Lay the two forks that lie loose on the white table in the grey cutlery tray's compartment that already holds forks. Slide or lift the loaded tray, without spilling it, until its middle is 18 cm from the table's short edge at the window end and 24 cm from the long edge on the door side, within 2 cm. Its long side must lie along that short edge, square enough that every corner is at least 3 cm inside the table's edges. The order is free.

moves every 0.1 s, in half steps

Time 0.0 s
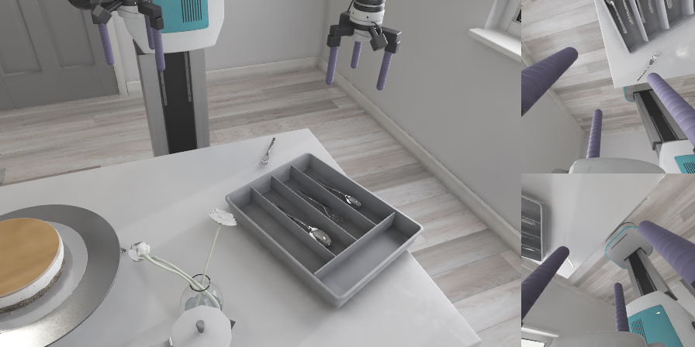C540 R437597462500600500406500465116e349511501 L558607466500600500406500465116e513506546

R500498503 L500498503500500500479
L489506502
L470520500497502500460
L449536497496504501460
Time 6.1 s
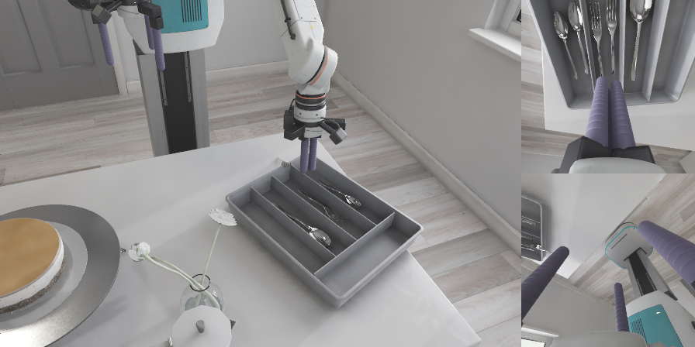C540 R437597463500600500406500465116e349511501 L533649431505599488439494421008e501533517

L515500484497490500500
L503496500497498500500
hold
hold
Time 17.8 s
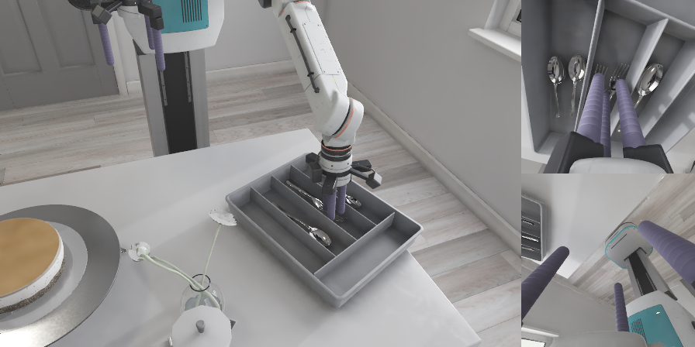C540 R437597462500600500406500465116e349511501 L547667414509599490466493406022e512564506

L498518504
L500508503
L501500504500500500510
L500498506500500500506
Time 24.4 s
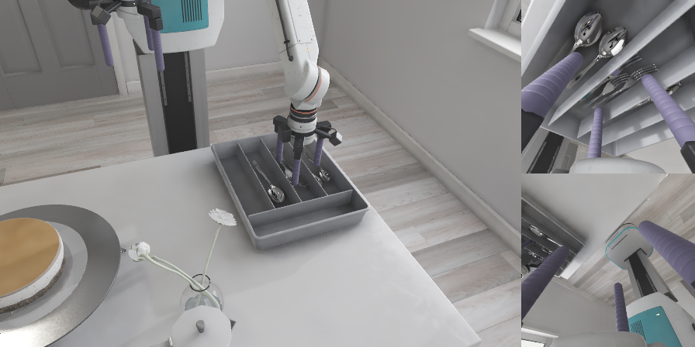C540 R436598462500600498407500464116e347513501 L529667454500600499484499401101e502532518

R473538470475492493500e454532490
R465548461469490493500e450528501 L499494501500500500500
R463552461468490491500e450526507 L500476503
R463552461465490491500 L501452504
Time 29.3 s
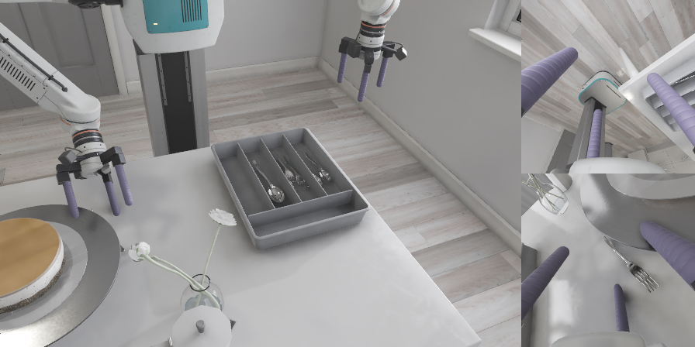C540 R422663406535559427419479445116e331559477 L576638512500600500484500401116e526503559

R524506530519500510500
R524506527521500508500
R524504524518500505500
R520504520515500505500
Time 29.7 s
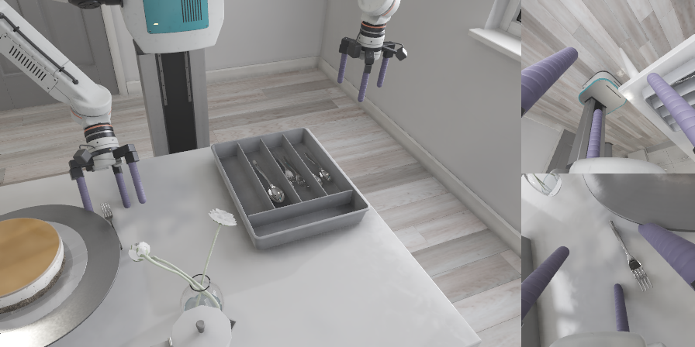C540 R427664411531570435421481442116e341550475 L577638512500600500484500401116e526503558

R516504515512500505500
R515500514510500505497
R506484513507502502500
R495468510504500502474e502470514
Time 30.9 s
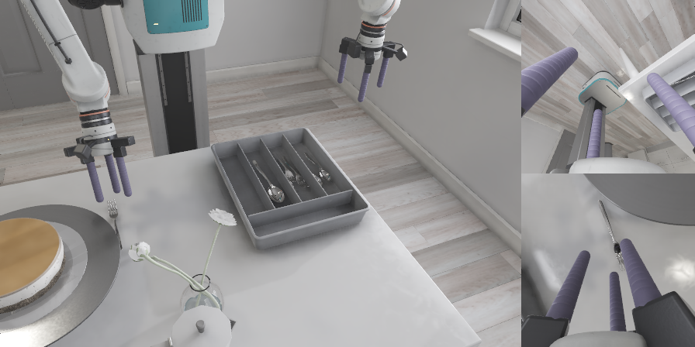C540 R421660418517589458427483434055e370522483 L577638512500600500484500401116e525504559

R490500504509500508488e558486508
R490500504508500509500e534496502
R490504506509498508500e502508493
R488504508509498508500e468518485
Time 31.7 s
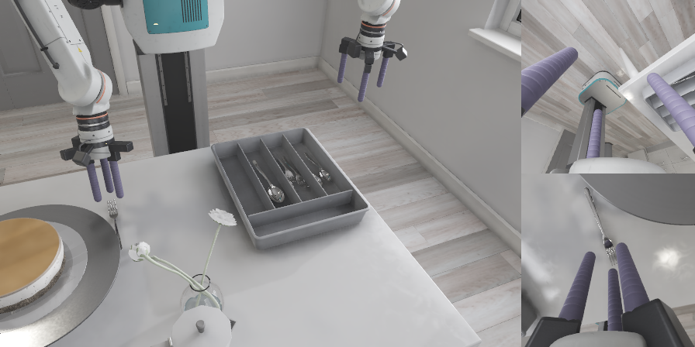C540 R418661419508595470430484431039e370523482 L577638512500600500484500401116e525504559

hold
hold
R495508507500494500500
R492518509500488500500
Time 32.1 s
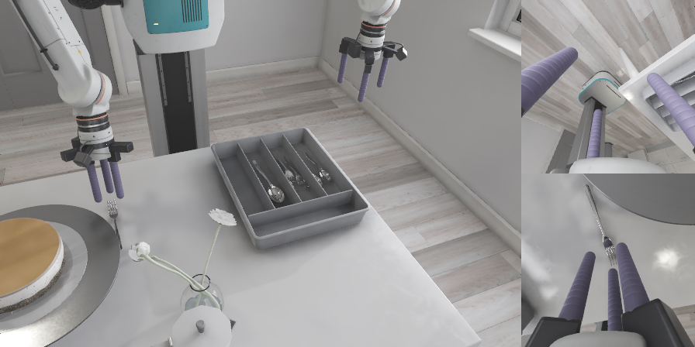C540 R417662420509595470432484428039e369524482 L577638512500600500484500401116e525504559

R492526509500486500500
R494530508500486500500
R493530507
R496526504499498499500
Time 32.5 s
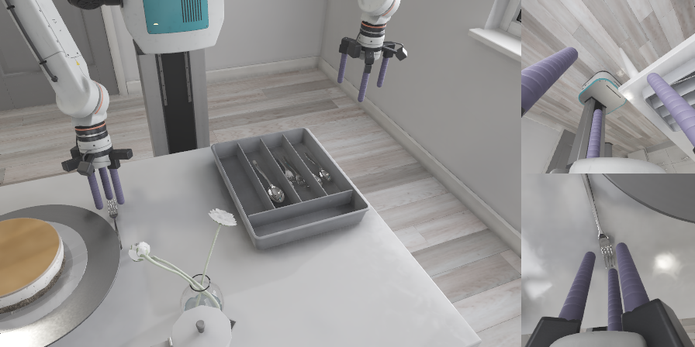C540 R416669421511595471438484423039e369527479 L577638512500600500484500401116e525504559

R500522503e519514488
R500516503500498500500e515512490
R500510503e509510492
R499506501500500500500e507508493
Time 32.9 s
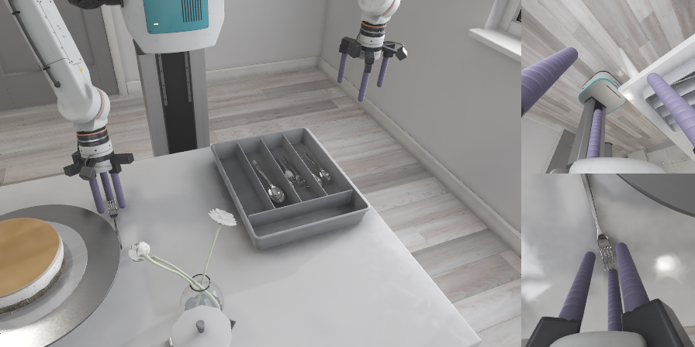C540 R416672421512595471438484423039e372529478 L577638512500600500484500401116e525503559

R499508501e505510493
R499508501500500500490
R499508501500500500490
R499508501500500500490
hold
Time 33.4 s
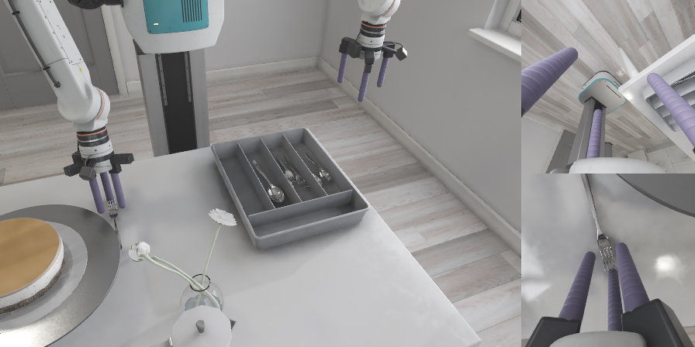C540 R416672421512595471438484423039e372529478 L577638512500600500484500401116e526504559

hold
hold
R499508501500500500490
R497506500500502500490
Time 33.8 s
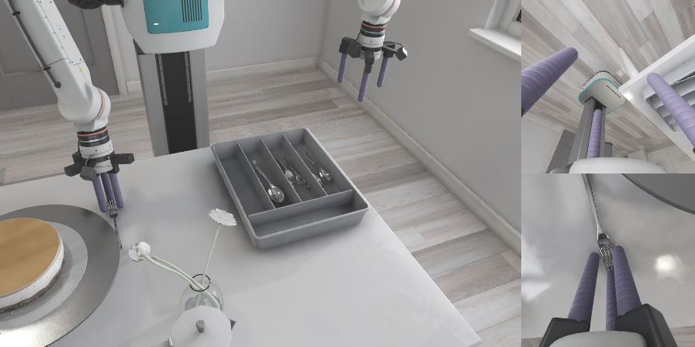C540 R416672421512595472438485423024e372529478 L577638512500600500484500401116e526504559

R497506500500502500490
R499506499500500500490
R499506499500500500490
R499506499499500499490
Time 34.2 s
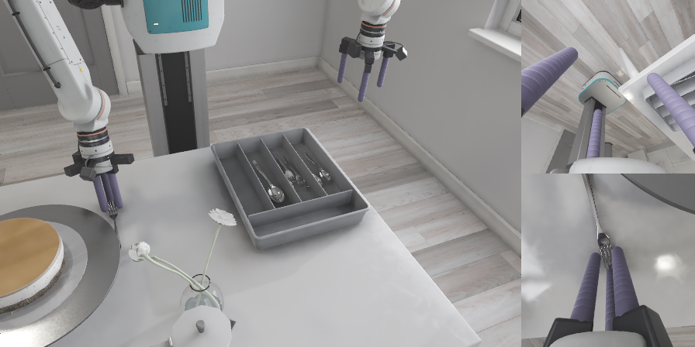C540 R416672421512595472438485423022e372529477 L577638512500600500484500401116e525504559

hold
R499506499500500500500
hold
hold
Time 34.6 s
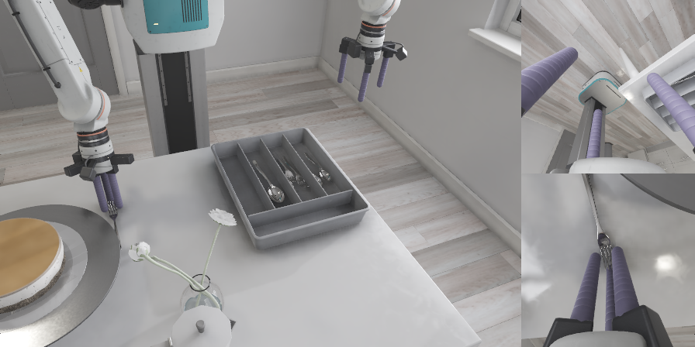C540 R416672421512595472438485423022e372529478 L577638512500600500484500401116e525504559

R507486505
R521468511
R546454521
R567452534e527476516
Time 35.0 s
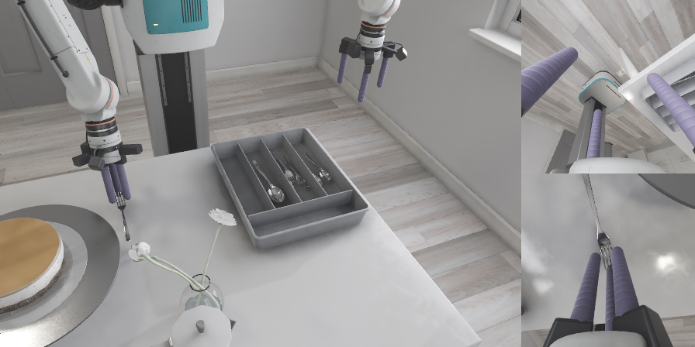C540 R422667423512595472438485423022e372525480 L577638512500600500484500401116e525504559

R583458539501500499500e542478514
R588466539e546486510
R590472538502500496500e548492508
R593476538e550494509
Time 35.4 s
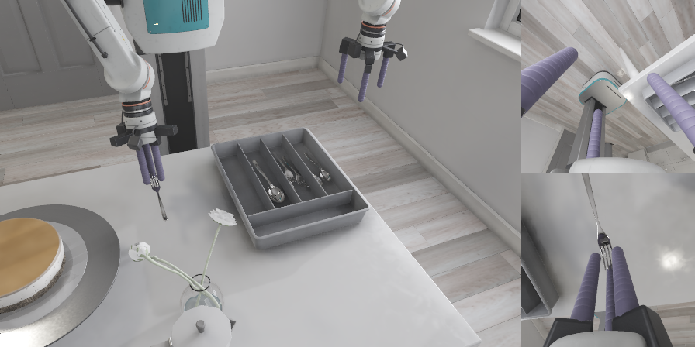C540 R444658433513595472438486423022e383521484 L577638512500600500484500401116e525504559

R594476537500500494500e551498506
R593478535499500493500e551500506
R594480534499500493500e553504506
R597482531499500493500e555508507
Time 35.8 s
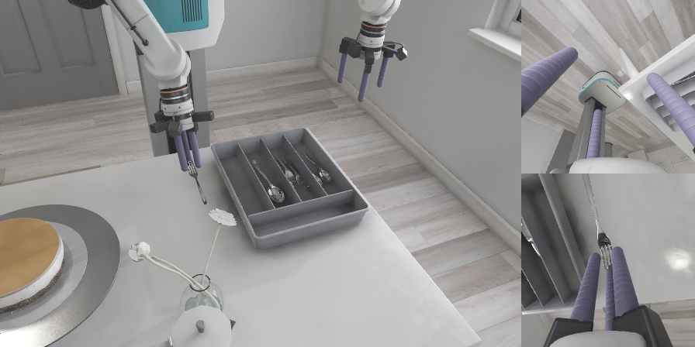C540 R465654440517594472437488423022e395519487 L577638512500600500484500401116e525503559

R596484530499500493500e555510507
R595486528498500494500e555514507
R596486527498500494500e558516508
R598486526e559520509
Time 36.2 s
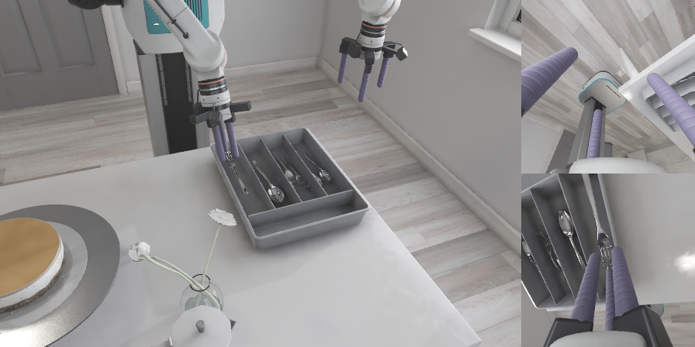C540 R488651446520593471436490424022e408521489 L577638512500600500484500401116e525504559

R596488527e560524508
R596492527e563530508
R593496527499500501500
R590502529500500506500
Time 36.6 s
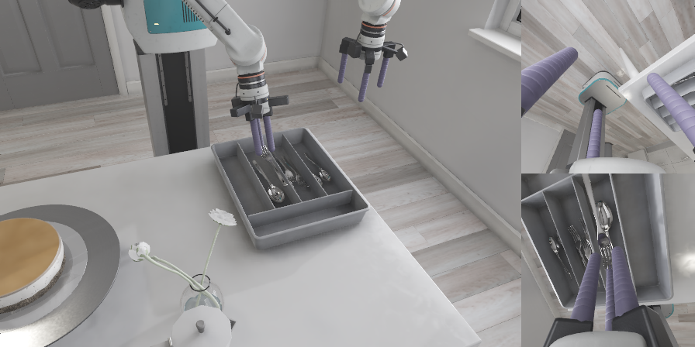C540 R507650451519594471436489424022e422527492 L577638512500600500484500401116e525503559

R583510530499498508500e563562495
R571518528501498510500e549574483
R547522520501500507500e534568481
R523520511501500504500e521550484
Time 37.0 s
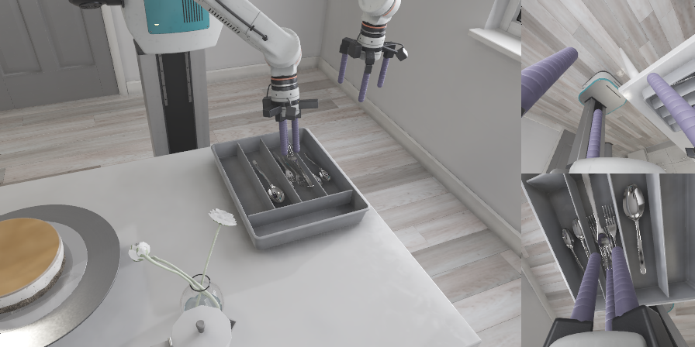C540 R524655457511595472437485423022e433541490 L577638512500600500484500401116e525504559

R507512505499500501500e509528489
R500502503
hold
hold
hold
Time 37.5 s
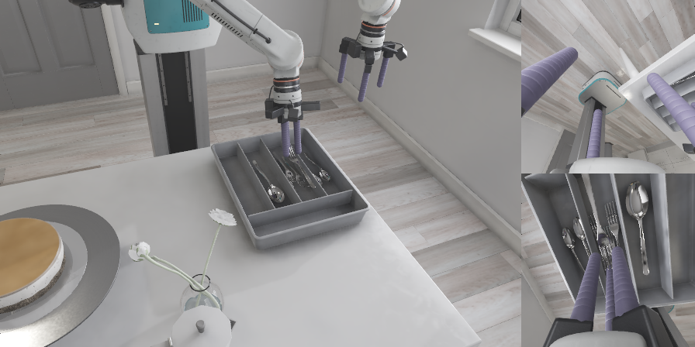C540 R524656457511595471438484423022e434544489 L577638512500600500484500401116e525503559

hold
R497498500
R494498500
hold
R497498500
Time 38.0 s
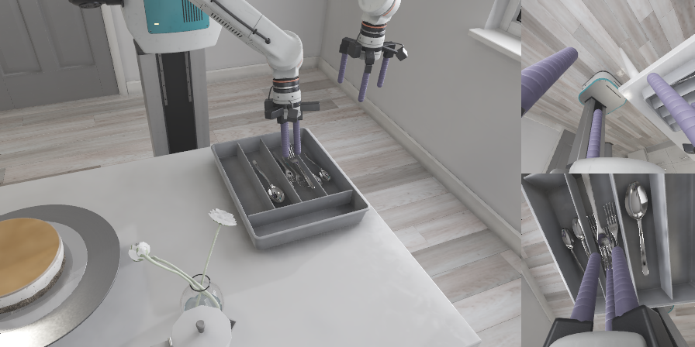C540 R524656457511595471438484424022e434543488 L577638512500600500484500401116e525503559

hold
hold
R496516501e501522489
R496534501e500540479
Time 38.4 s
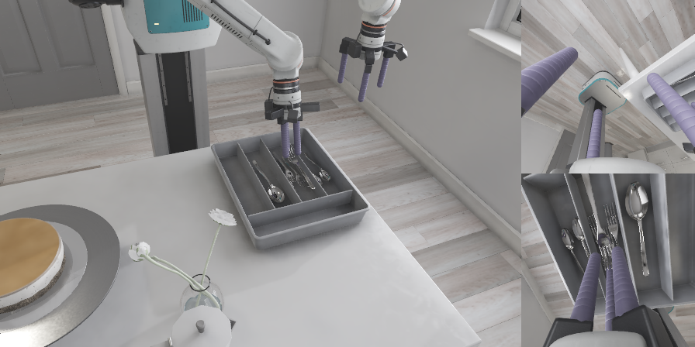C540 R524657457511595471438484424022e434545488 L577638512500600500484500401116e525503559

R497542500
R497540500
R499532501
R499520501
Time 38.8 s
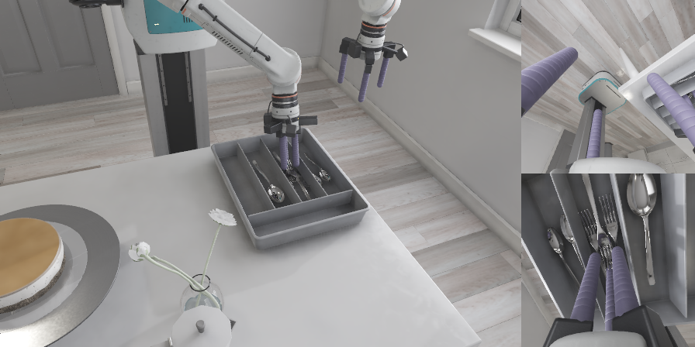C540 R524667456511595471437484424022e435552485 L577638512500600500484500401116e525503559

R497508503
R497502503500500500510
R499498501500500500507
hold
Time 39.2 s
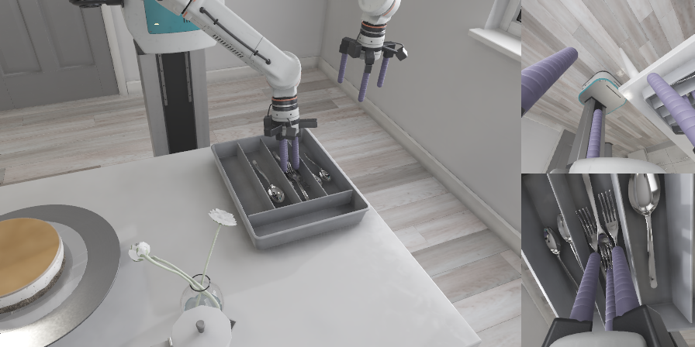C540 R524668456511595471438484424031e435553485 L577638512500600500484500401116e525503559

hold
hold
hold
R496478501
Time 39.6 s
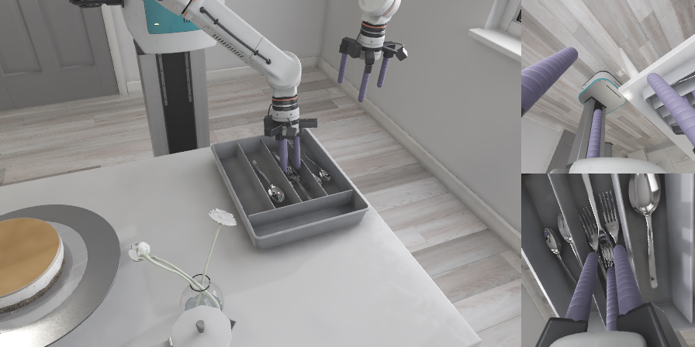C540 R524668456511595471438484423029e435553485 L577638512500600500484500401116e525503559

R496454501
R493432504
R487418509500500500540
R474414515500500500540e467442508
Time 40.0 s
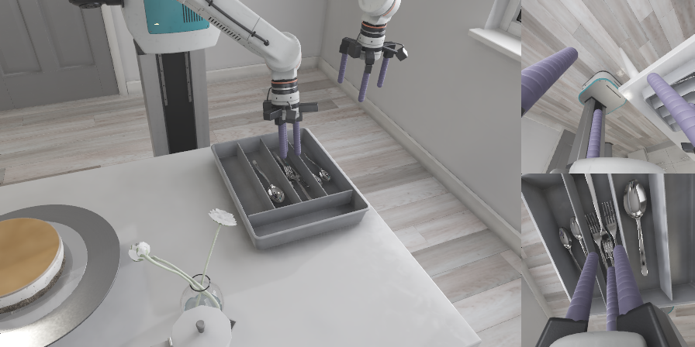C540 R523654457511595471438484424029e431544486 L577638512500600500484500401116e525503559

R459420526500500500540e458436510
R449432532500500500540e454440509
R447448534501500501540e456450507
R457464527501500501540e467468505
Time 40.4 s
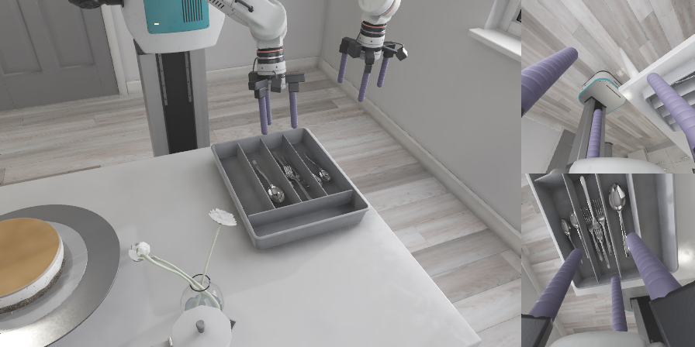C540 R514641463512595471438484423077e420529488 L577638512500600500484500401116e525503559

R471478518501500501528e479482503
R485490510
hold
hold
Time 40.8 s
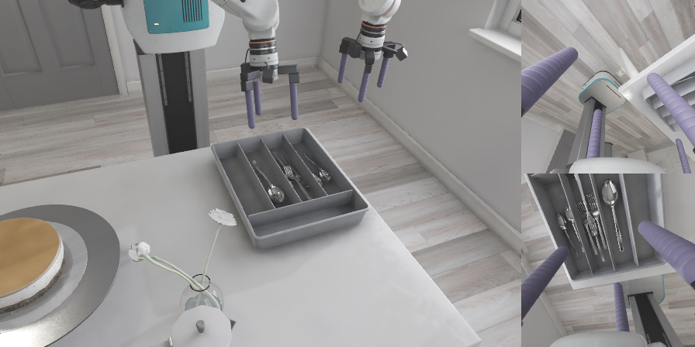C540 R509637466511595471438484423116e417526489 L577638512500600500484500401116e525504559

hold
hold
hold
hold
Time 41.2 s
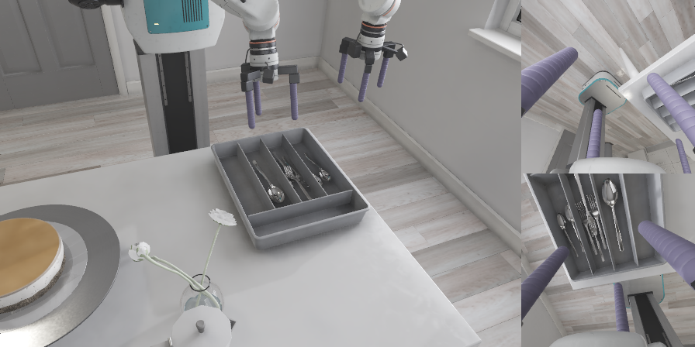C540 R509637466511595471438484423116e417526489 L577638512500600500484500401116e525503559

hold
hold
hold
hold
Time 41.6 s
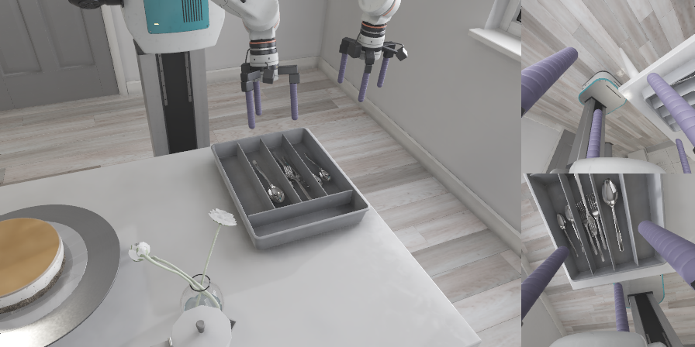C540 R509637466511595471438484423116e417526489 L577638512500600500484500401116e525503559

done
